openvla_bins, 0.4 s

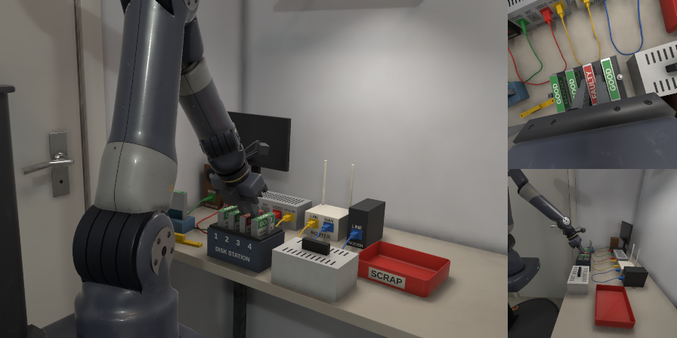R -4 106 1103, 29 75 60, 80 16 -58, 15. Camera 460, 3 -97 -23

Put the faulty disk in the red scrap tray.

129 102 122 128 128 128 0
